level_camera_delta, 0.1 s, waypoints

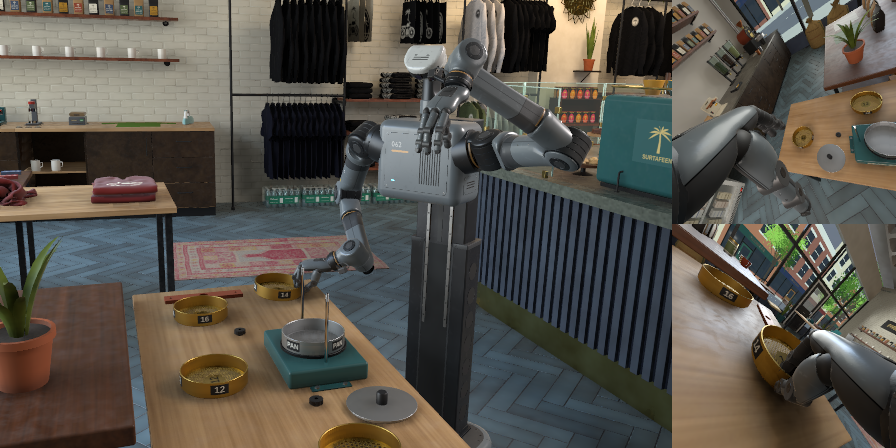R -101 719 2061, -39 92 8, -90 -40 18, 0, tips 16 38 123, 24 51 125, 6 51 123, -13 56 121. L 229 171 1492, 0 100 0, 58 0 82, 96, tips 17 13 122, 29 -106 123, 6 -107 125, -18 -107 121. Base. Camera 746, 0 23 97, 100 -2 0

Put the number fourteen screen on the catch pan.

R498475497499499502500t505533483i498479489m500493496r500496498 L500500500 B500500500
